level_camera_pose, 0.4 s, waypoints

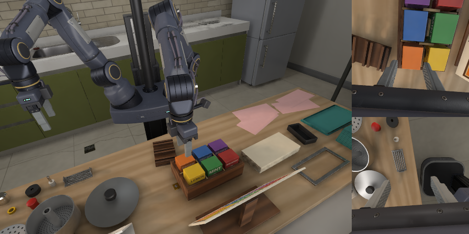R -450 347 509, 0 100 0, -34 1 94, 76. L -5 460 459, 1 100 1, 42 0 -91, 48. Base. Camera 599, -4 58 81, 100 7 0
R387587377500600500466501594076 L499615365501600501542500409048 B500500500

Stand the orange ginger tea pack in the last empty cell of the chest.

R388587377500600500466501594075 L497600381501600501542500409048
